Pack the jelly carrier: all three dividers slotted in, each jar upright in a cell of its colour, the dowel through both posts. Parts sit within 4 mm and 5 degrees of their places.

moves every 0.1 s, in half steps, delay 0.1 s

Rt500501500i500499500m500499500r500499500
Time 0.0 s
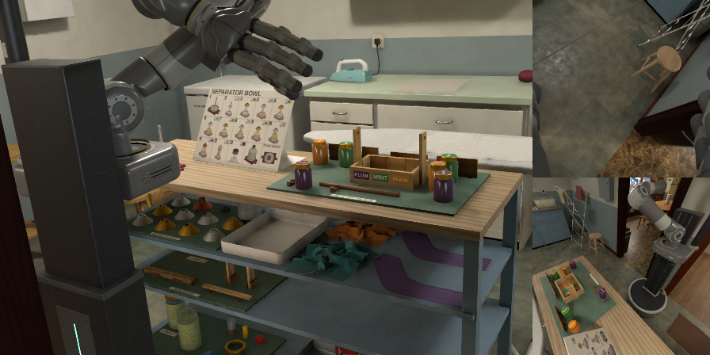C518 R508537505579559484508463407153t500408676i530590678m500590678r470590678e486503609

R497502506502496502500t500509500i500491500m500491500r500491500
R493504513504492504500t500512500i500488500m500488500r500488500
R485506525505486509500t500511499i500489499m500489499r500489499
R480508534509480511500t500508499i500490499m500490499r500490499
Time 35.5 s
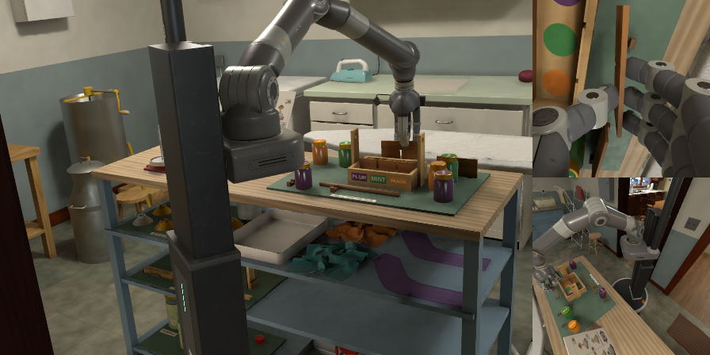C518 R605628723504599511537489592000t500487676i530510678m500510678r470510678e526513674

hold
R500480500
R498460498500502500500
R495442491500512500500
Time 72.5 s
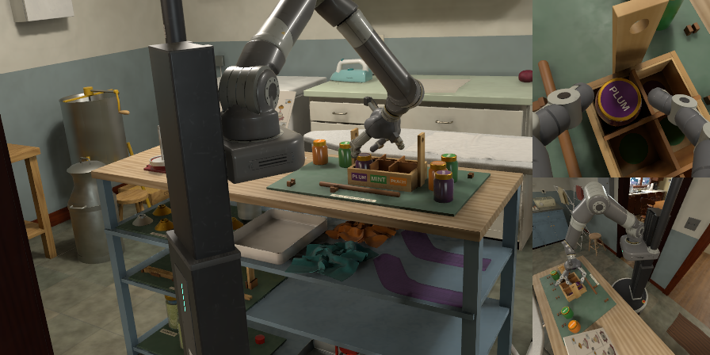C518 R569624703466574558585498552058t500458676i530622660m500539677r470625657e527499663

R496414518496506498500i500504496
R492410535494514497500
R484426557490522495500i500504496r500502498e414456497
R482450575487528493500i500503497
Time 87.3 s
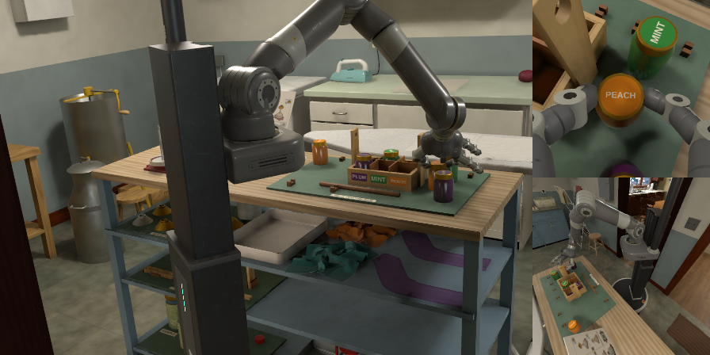C518 R618632673514571569598499482041t500467675i530611668m500530677r470611668e549510653

R500456498t500522493i500494504r500492505
R500454498i500493504m500468488r500492505
R500464500500500500500t500521493r500492504
R500478502t500521494i500497502m500469489
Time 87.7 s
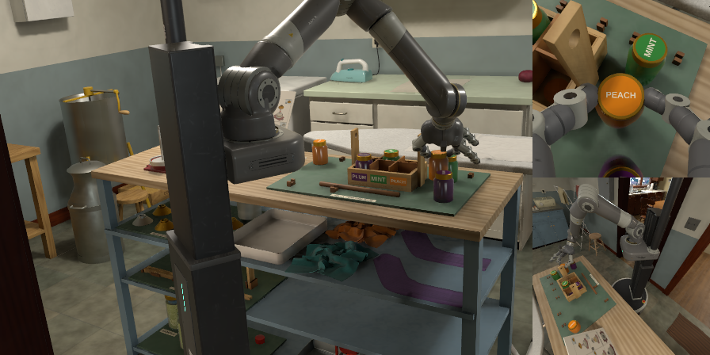C518 R619624673514571569598498481041t500467675i530602673m500530677r470601674e546504651

Rt500520494i500497501
R500496500r500496502
R500498498i500499500
Ri500497501m500470489r500497501
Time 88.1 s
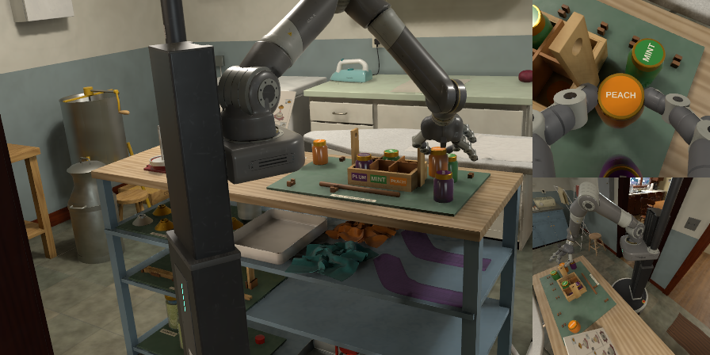C518 R618623673514571569598498482041t500467675i530599675m500530677r470596676e545503651

R500488500
R500468500i500496502e484484502
R500444500
R498424500
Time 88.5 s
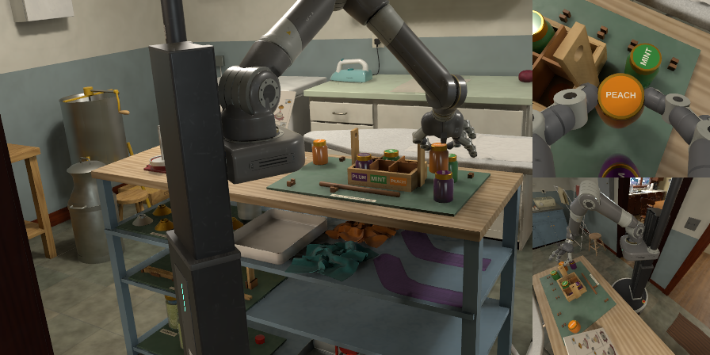C518 R619616673514571569598498482041t500467675i530596676m500530677r470594676e542499651

R498408500
R498398498
R487402507500506500500e439442484
R468418515500516500500
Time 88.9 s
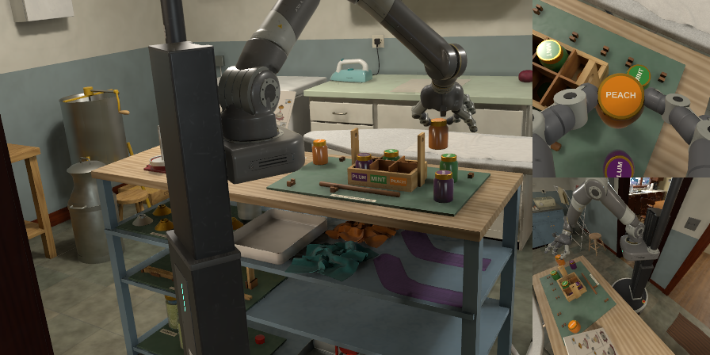C518 R618596673516571569598498479041t500467675i530595676m500530677r470594676e531486646

R453446525500524500500
R447476529500526500500
R447494527500526500500
R447500527500528500500
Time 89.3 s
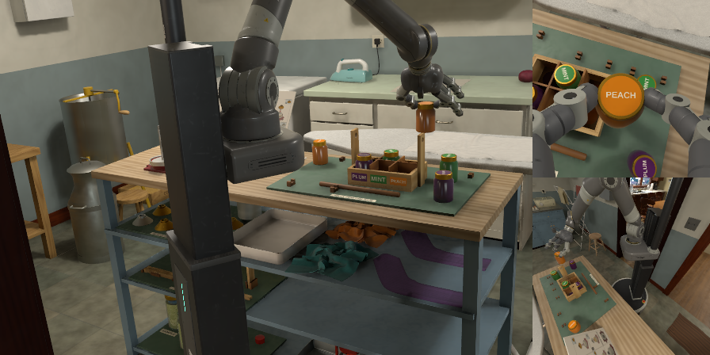C518 R607589679529571565592498461041t500467675i530595676m500530677r470594676e512476645

R447502527500528500500
R447508527500526500500e431486505
R458524522500522500500e450502521
R468546515500516500500e474522540
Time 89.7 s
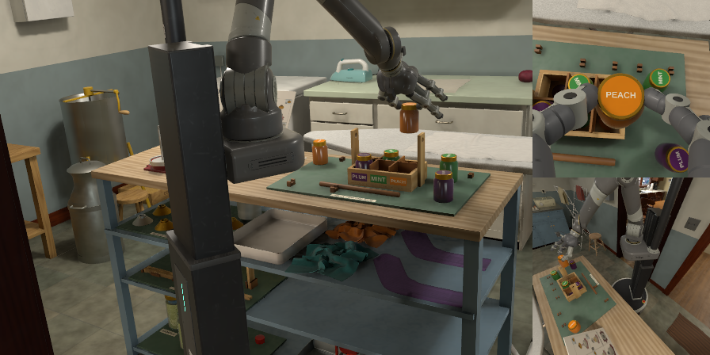C518 R597590684540571559584498445041t500467675i530595676m500530677r470594676e500473645

R481564508500508500500
R494572503
R500568500
R500558500500500500500
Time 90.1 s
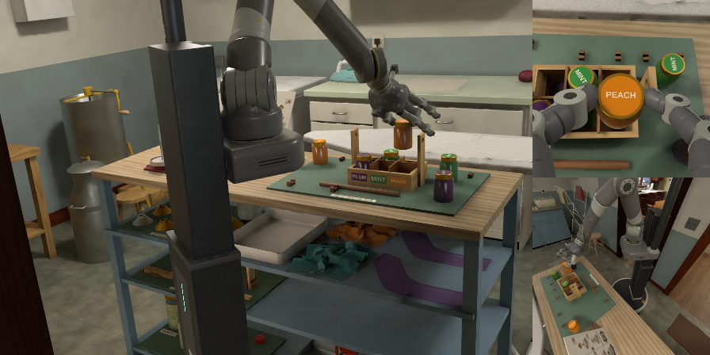C518 R594604685543571556580498441041t500467675i530595676m500530677r470594676e498481656

R498546500
R498538498
R500526498
hold
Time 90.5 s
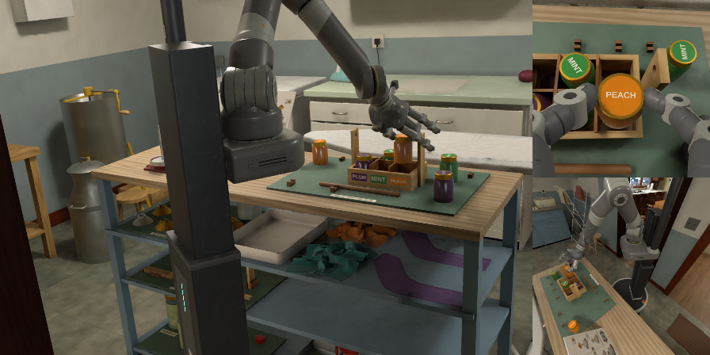C518 R594615685543571556580498441041t500467675i530595676m500530677r470594676e503490666

hold
hold
hold
R500510500
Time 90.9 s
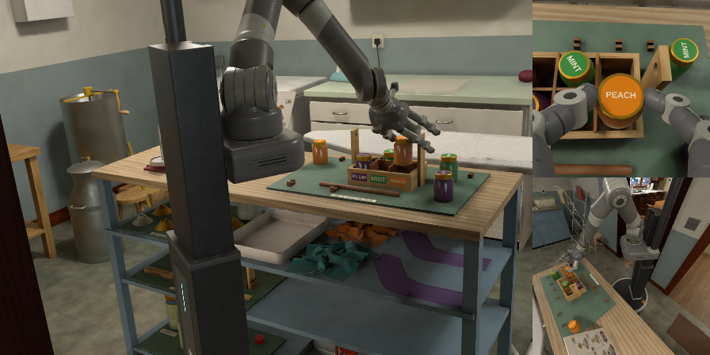C518 R594615685543571556580498441041t500467675i530595676m500530677r470594676e504491667

R498522500
R500532500
R500538500
R498542500
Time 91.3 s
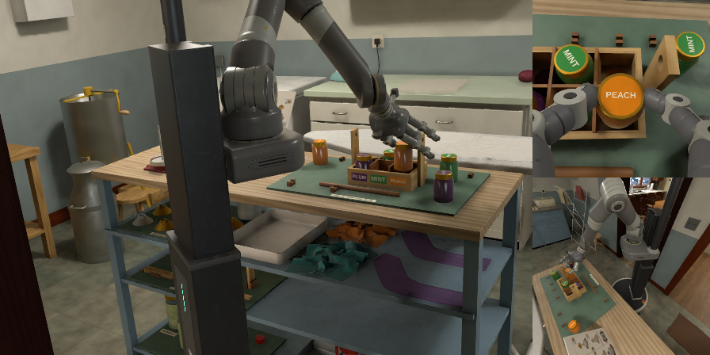C518 R594621685543571556580498441041t500467675i530595676m500530677r470594676e505495670

R498544498
R500536498
R500526500
R498518500
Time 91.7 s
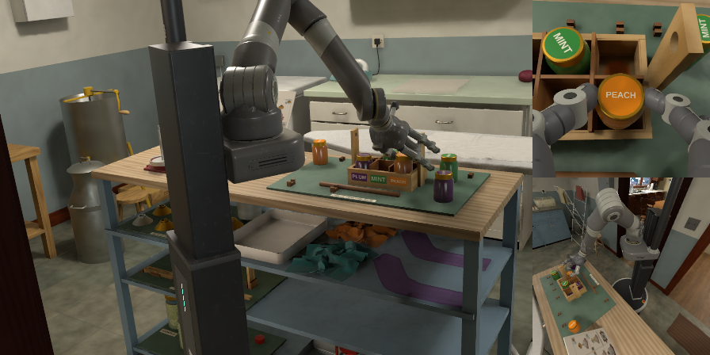C518 R594630685543571556580498441041t500467675i530595676m500530677r470594676e509505676

R498514498
R500508498
hold
hold
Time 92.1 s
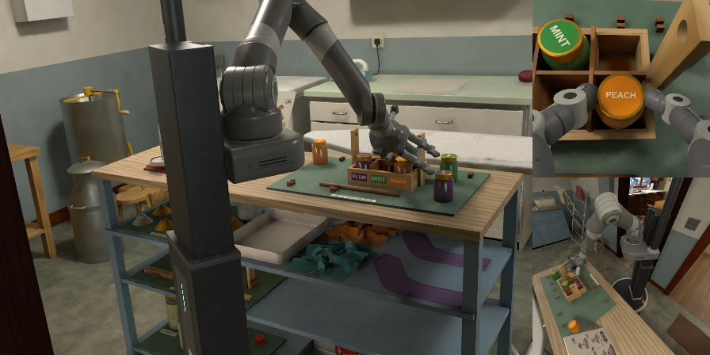C518 R594632685543571556580498441041t500466675i530595676m500531677r470594676e510507677

hold
R500502500t500510498m500484496
Rt500499500m500499500
Rt500498500m500501500
Rt500497500m500502500
Rt500497500m500503500
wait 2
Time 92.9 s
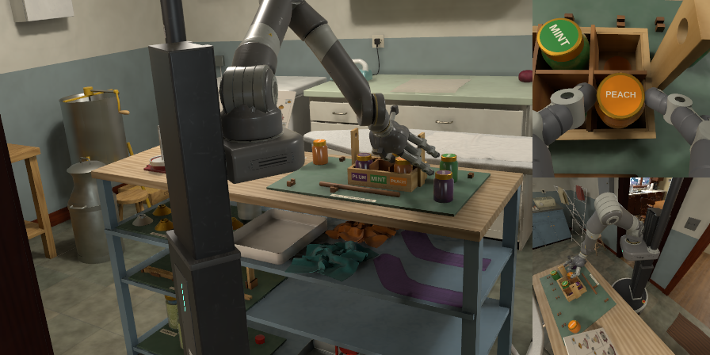C518 R594632685543571556580498441048t500463675i530595676m500534678r470594676e510507677

Ri500513493m500502500r500514493
Rt500499500i500517491m500502500r500520489
Ri500517490r500520488
Ri500515490r500516489
Ri500511492r500512491
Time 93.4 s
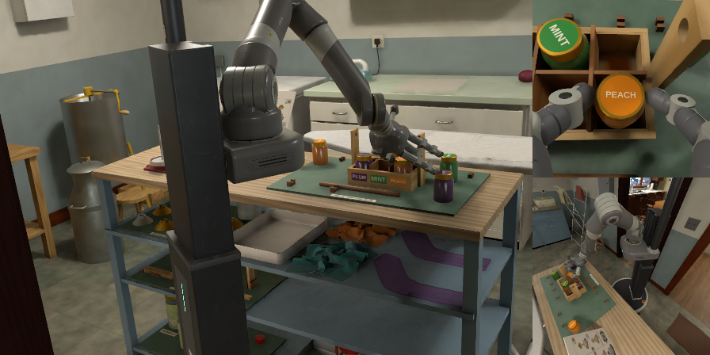C518 R594632685543571556580498441051t500462675i530610669m500536678r470612667e510507677

Ri500510491r500508493
R500488500t500499500i500506494r500504496
R500470500i500505496r500502498
R500460498
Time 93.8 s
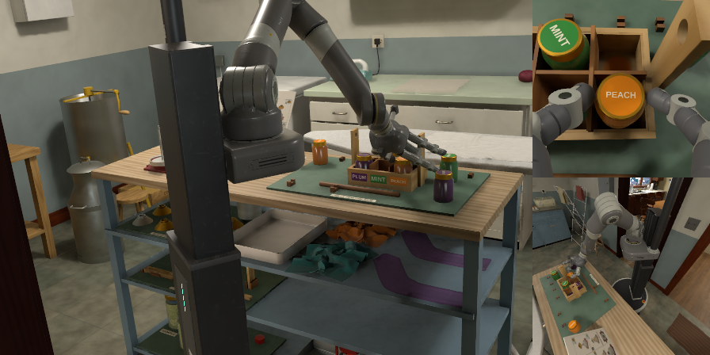C518 R594631685543571556580498441052t500461675i530619662m500536678r470623658e509504675

R500460498r500501499
R500462500i500504496
R500464500
R503468494500502500500i500503497
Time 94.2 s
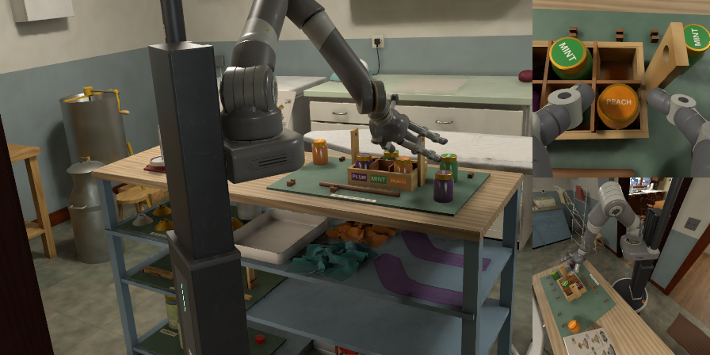C518 R594623685543571556580498441052t500461675i530622659m500536678r470624657e506498672

R506470484500504500500i500503497
R511472473500506500500
R516474459500508500500
R524480438500512500500t500495500m500505500
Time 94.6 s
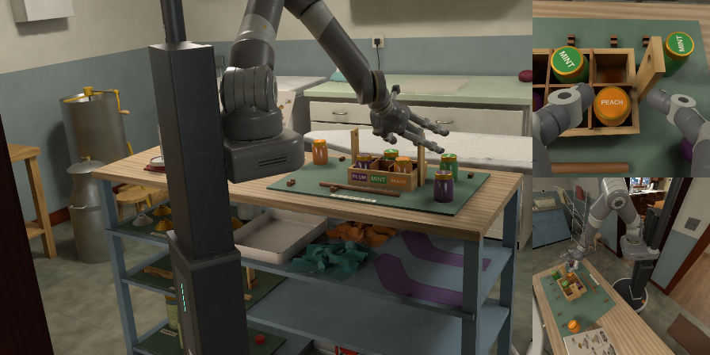C518 R596615681545571554578498438052t500461675i530621660m500536678r470624657e505491666

R532488419500518500500i500503497
R538496405500522500500
R540502402500522500500
R538516407500520500500i500503497
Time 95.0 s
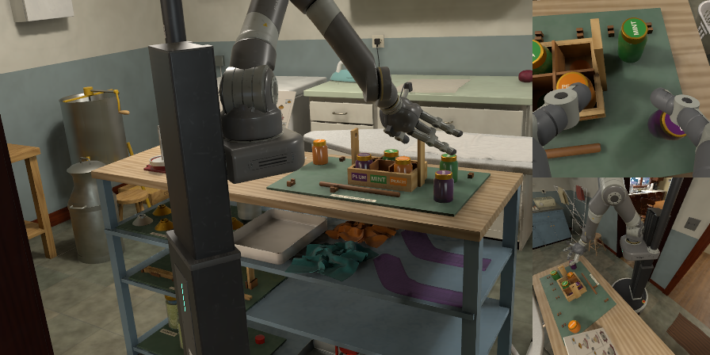C518 R603613662552571548569498427061t500457675i530620661m500541678r470624657e513490662

R532534419500518500500
R524542442500512500500i500503497
R513538469500506500500i500503497
R503526488i500503497
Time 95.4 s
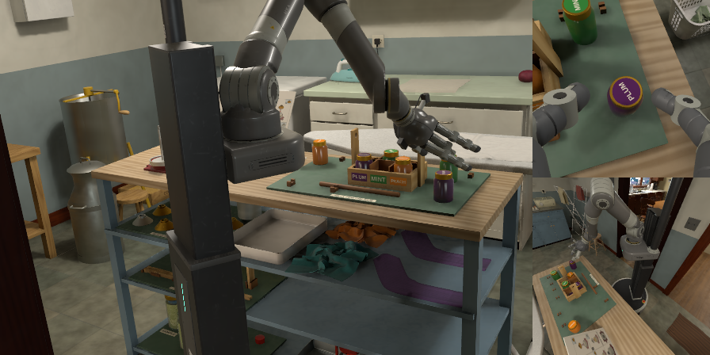C518 R610620647557571542561499420061t500456675i530618662m500541678r470624657e525498664

R498512498i500503497
Ri500503497
hold
Ri500505496
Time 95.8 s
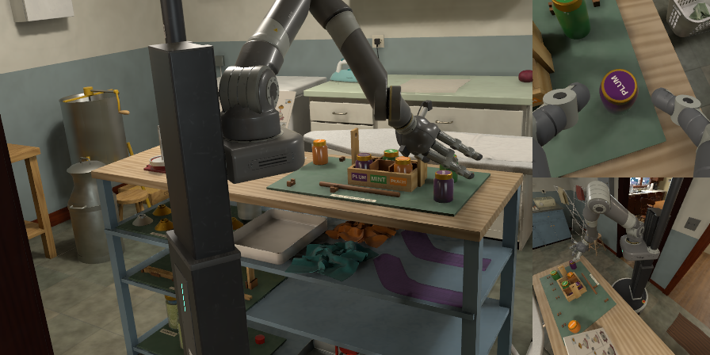C518 R610623646557571542560499420062t500456675i530616665m500541678r470624657e525500665

R504508502500502500500i500506495
R511524507
R515536512i500505496
R519538514i500505496
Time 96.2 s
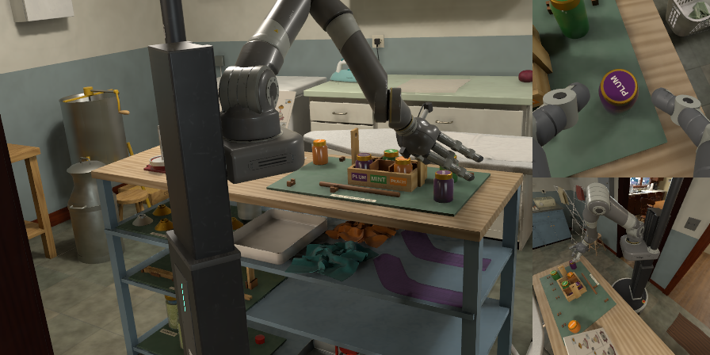C518 R611626647557571541560499420062t500456675i530619662m500541678r470624657e528505667

R515536512i500505496
R513530509i500503497
R509520507
hold
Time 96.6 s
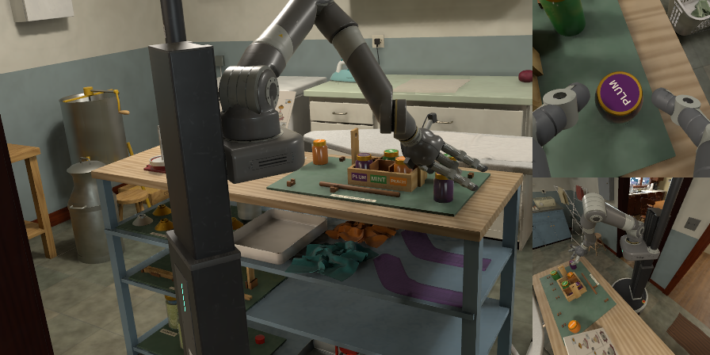C518 R614634650557571542560499420062t500456675i530623658m500541678r470624657e531511670

R500502500
Rt500504500m500496500
Rt500511500m500489500
Rt500512500
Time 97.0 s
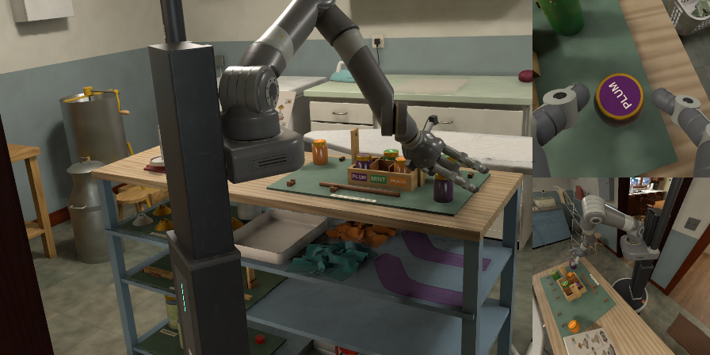C518 R615634650557571541559499420061t500457675i530624657m500541678r470624657e531512670

Rt500506499i500498502m500491498r500498502
Rt500500501i500501500m500498500r500501500
Rt500506499i500499501m500490498r500499501
Rt500517496i500496504m500476493r500494505
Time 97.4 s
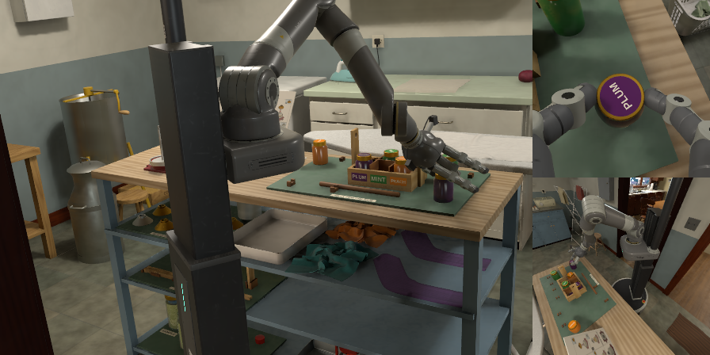C518 R615634650557571541559499420045t500464676i530625657m500532677r470625657e531512670

Rt500527491i500492507m500463485r500493506
R500496500i500491507r500492506
R500486500t500524492i500491507m500466487r500492506
R500472500t500521493i500492506m500469488r500492506
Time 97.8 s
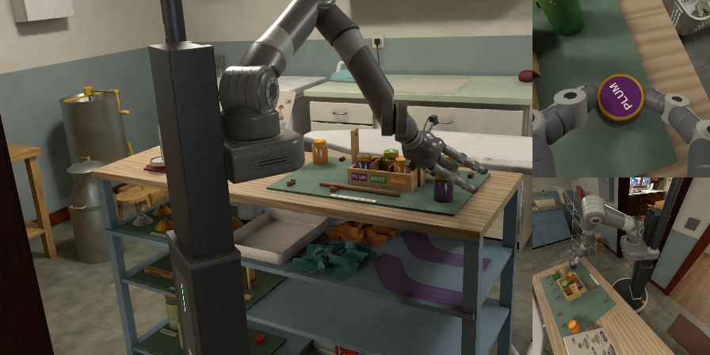C518 R615634650557571541560499420040t500467675i530616665m500530677r470617663e530511670

R498460498t500520494i500492505m500471490r500492505
R498452498t500519495i500495503m500473491r500492505
R500460500t500518495i500497502r500492505
R500472500i500495503m500474491r500492505
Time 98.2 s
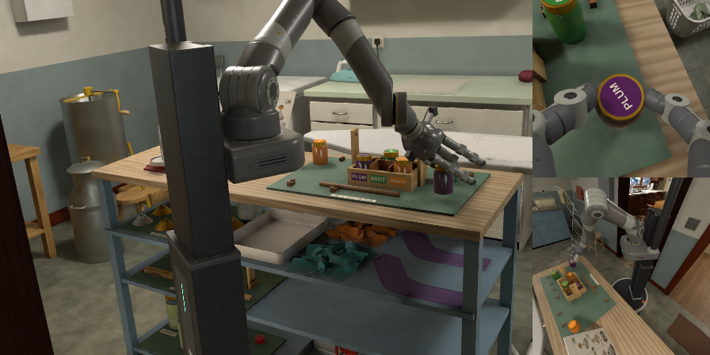C518 R615625650558571541559499420040t500467675i530607670m500530677r470607670e526502666

R500486500t500517495m500475492r500492505
Rt500516495i500497502m500476492r500493504
Ri500498501
Rm500477493r500498501
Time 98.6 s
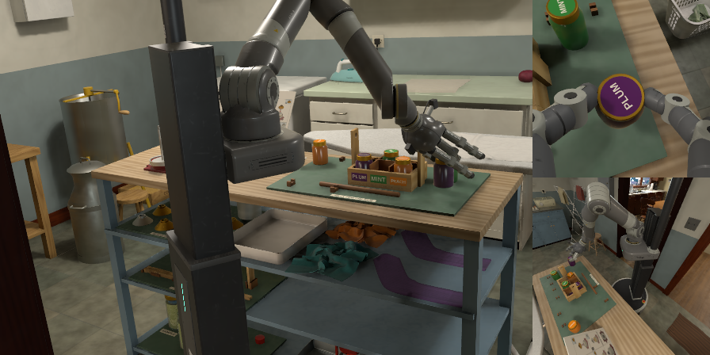C518 R615623650557571541560499420040t500467676i530603673m500530677r470598675e525501666

R500494500t500515496i500499500
R498478500i500499500r500499500
R498458500i500498501
R495432506i500497502r500499500
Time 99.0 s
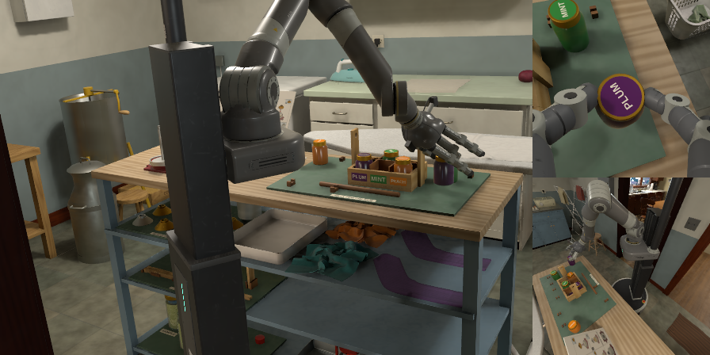C518 R615618650558571541559499420040t500467676i530601674m500530678r470596676e523497664

R493412513i500496502r500498500e435428463
R485402525500504500500i500498501m500478493e416422455
R478404536500506500500e407420444
R471412549500508500500i500499500e404430440
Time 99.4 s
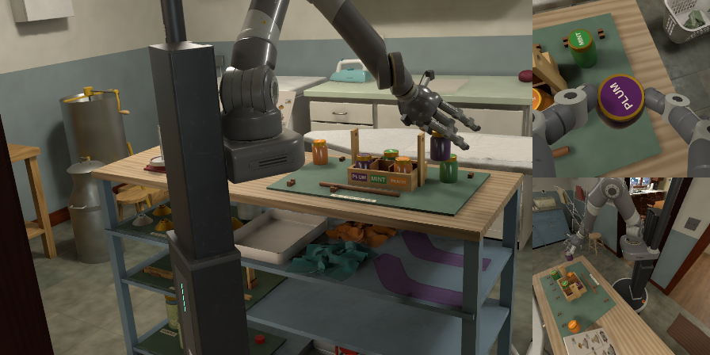C518 R612598655558571540558499418041t500467676i530598675m500530678r470594676e506480654

R466424559500508500500e408440436
R458440572500510500500e420450434
R454456580500512500500i500498501e431466447
R449470587500512500500e436484473
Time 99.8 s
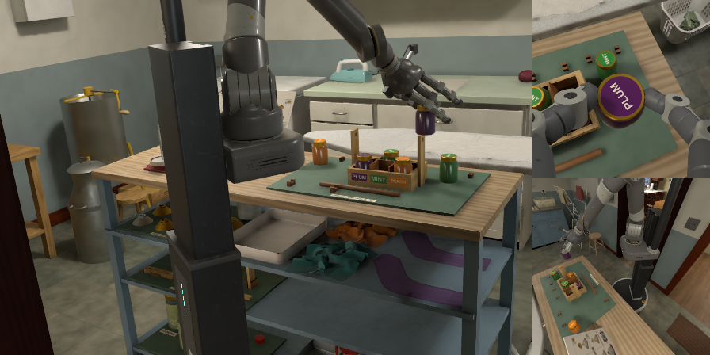C518 R604586668561571536552499415041t500467676i530597676m500530678r470594676e492471643

R446482593500512498500e442498494
R446492595500512498500e451508511
R446502595500514500500
R446512593500514500500
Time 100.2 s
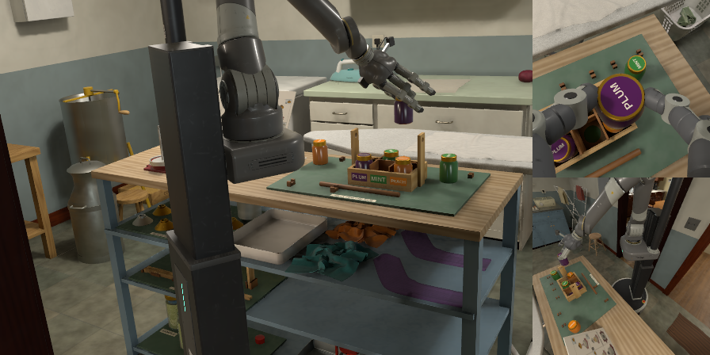C518 R591583690565571529542499409041t500467676i530595677m500530678r470594676e477470642

R446522591500512500500
R449538585500510500500
R454554580500510500500
R463568565500508500500
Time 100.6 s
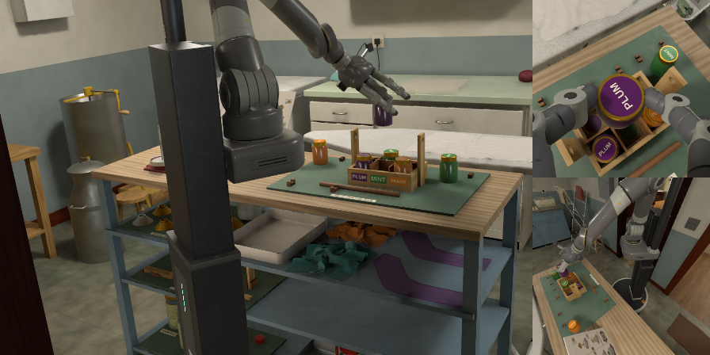C518 R580592709567571522533498406041t500467676i530595677m500530678r470594676e470479654

R471580549500506500500
R481582532500504500500
R488576519
R495558508
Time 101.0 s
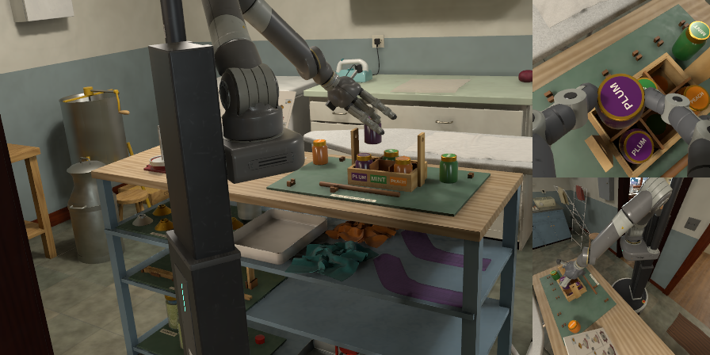C518 R575609717568571519529498404041t500467676i530595677m500530678r470594676e464494669

R498542502
R498522498
hold
hold
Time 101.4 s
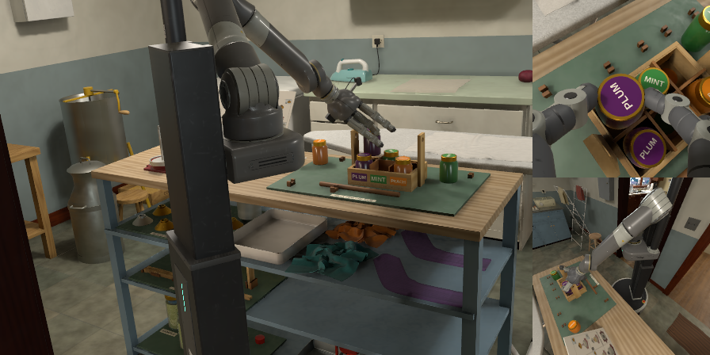C518 R575615718568571520530498405041t500467676i530595677m500530678r470594676e462500673

hold
R500510500
R500522500500502500500
R500532500
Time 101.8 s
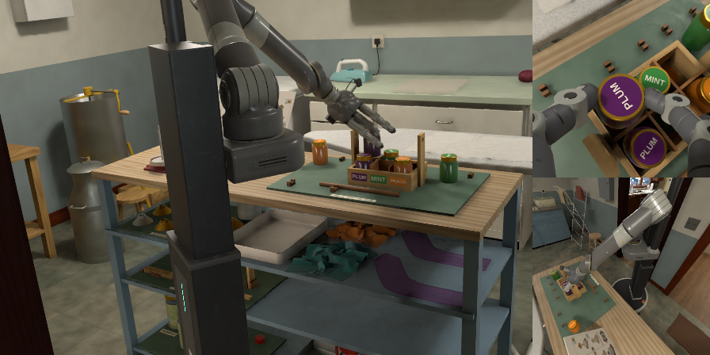C518 R575618718568571519529498404041t500467676i530595677m500530678r470594676e461502674

R500536500
R500542498
R500542498
R500534500
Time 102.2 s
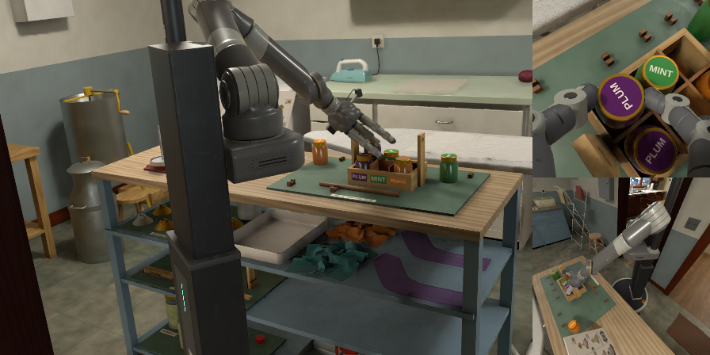C518 R575627718568571519529498404041t500467676i530595677m500530678r470594676e459512680

R498526500
R498518498
R500512498
R500506500
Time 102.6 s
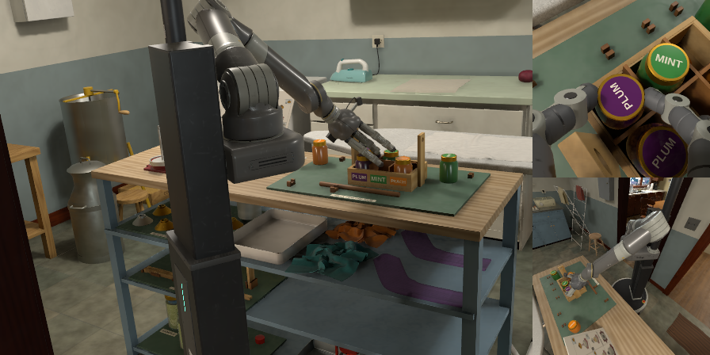C518 R575632718568571519529498404041t500467676i530595677m500530678r470594676e458517682

R500502500
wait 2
Rt500507498m500488497
Rt500499500m500499500
Rt500498500m500501500
Rt500498500m500503500
Rt500497500m500504500
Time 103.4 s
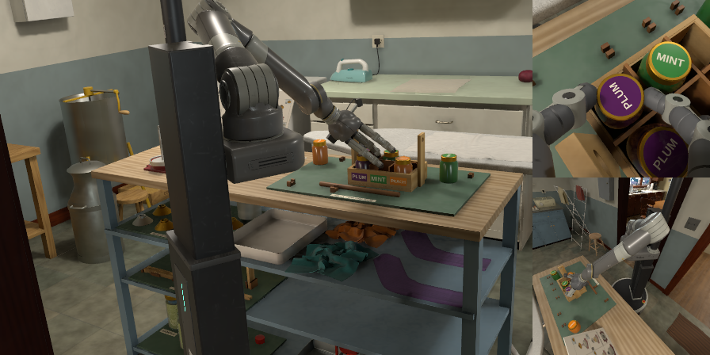C518 R575632718568571519529498404044t500464676i530595677m500532678r470594676e458517682

Rt500497500i500502499m500504500r500502499
Rt500497500
hold
Rt500499500i500510495m500501500r500510495
Ri500517490m500501500r500515492
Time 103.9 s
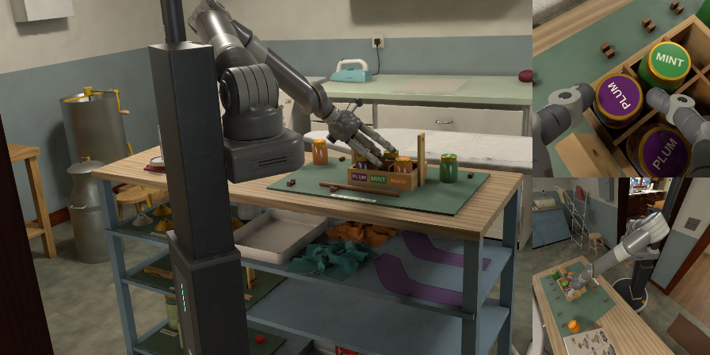C518 R575632718568571519529498404052t500461676i530597676m500536678r470596675e458517682

Ri500520487r500521487
Ri500518487r500515490
Ri500513490r500511492
R500490500r500507495
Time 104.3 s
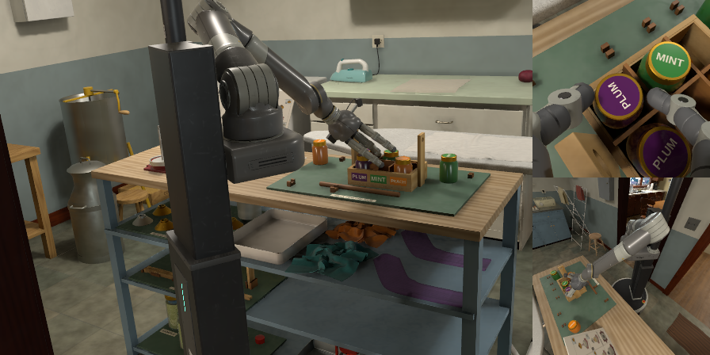C518 R575632718568571519529498404052t500461676i530619662m500536678r470616663e458517682

R500470500i500504497r500505496
R500452498t500495500m500505500r500505497
R500438498i500501499
R502432498500498500500r500502498
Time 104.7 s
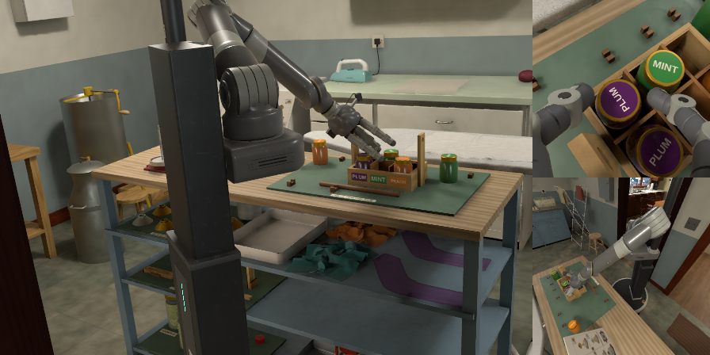C518 R575625717568571519529498404056t500459676i530624657m500538678r470623658e460507677

R506430497500496500500
R515428489500492500500
R530420481500482500500
R543424472500472500500r500501500
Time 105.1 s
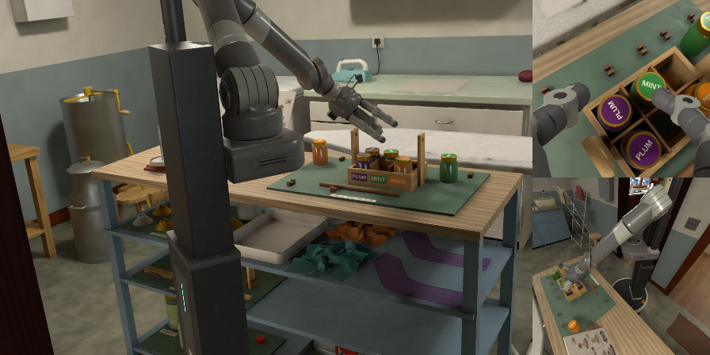C518 R577609716567571523534498406062t500456676i530624657m500541678r470624657e465492668

R554442465500466500500
R558464464500464500500
R558480464500464500500
R558490464502462500500
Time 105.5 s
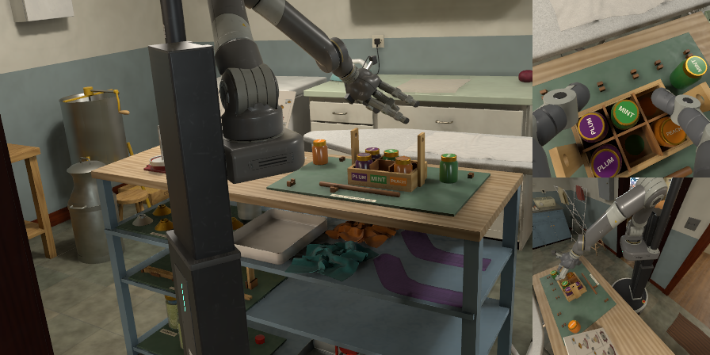C518 R589597709559571539557498418062t500456676i530624657m500541678r470625657e474487665

R558496462502462500500
R560500462500462502500
R560500464500462502500
R560500464502464500500
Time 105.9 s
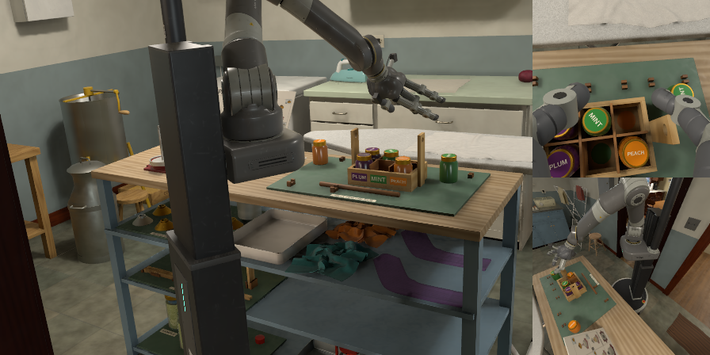C518 R601597702545571554578498438062t500456676i530624657m500541678r470625657e495487665

R558500464502464500500
R558500466500462500500
R560502466500462500500
R562510464500462502500
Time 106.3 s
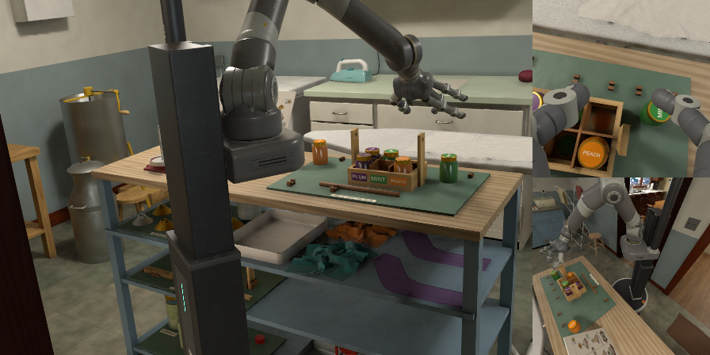C518 R612597695531571564591498459062t500456676i530624657m500541678r470625657e512489662

R560520464500462502500
R560536466502464500500
R556558468502466500500
R547578473500470500500
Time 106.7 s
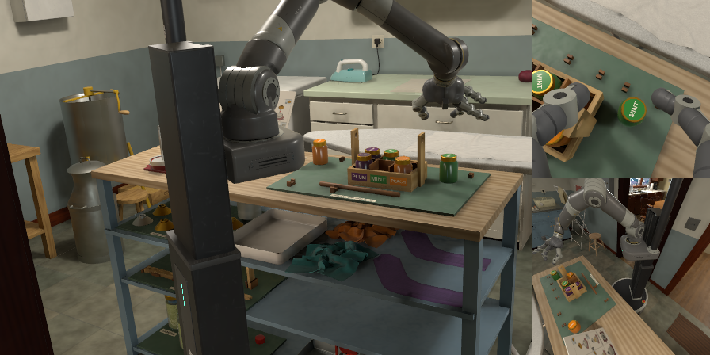C518 R626603687508571570599498490062t500456676i530625657m500541678r470625657e542502654

R532588481500480500500e572578487
R515578491500490500500e544564499
R504556498e522540502
R500530498e510518503
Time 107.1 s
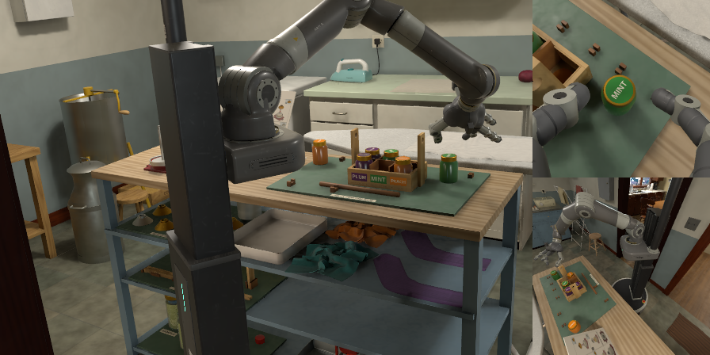C518 R632620683498571571600499504062t500456676i530625657m500541678r470625657e554516652

R500512500
hold
hold
hold
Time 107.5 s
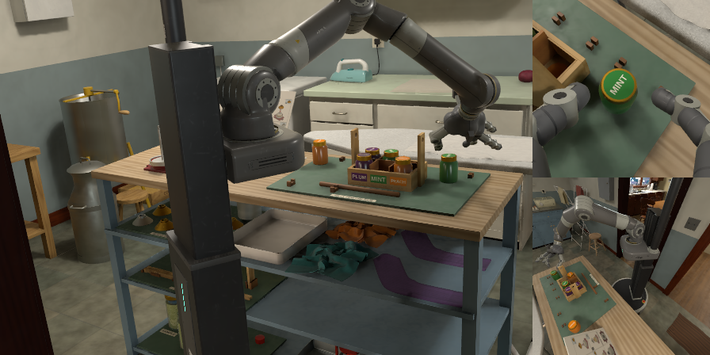C518 R632623683499571571600499503062t500456676i530625657m500541678r470625657e554517652

hold
R499514508
R498532518
R498540522
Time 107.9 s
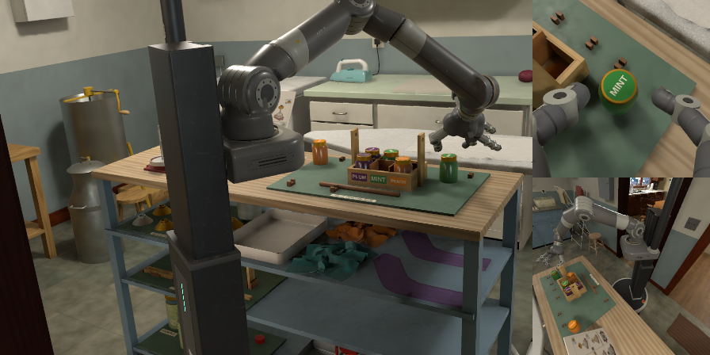C518 R632626685499571571600499503062t500456676i530625657m500541678r470625657e555519653

R500538520
R498532518
R498524516
R499514508
